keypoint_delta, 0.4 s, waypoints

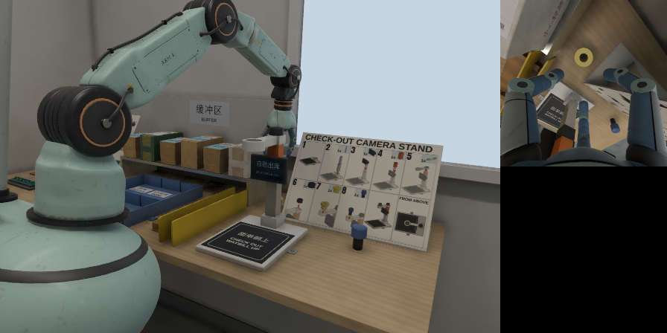R 100 225 1154, -4 100 9, 93 7 -35, 68, tips 0 -42 147, 36 21 147, -36 21 147. Base. Camera 420, 1 23 97, 100 -3 0

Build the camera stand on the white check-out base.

R495650514494499500503500499t500500500i500500500m500500500 B500500500
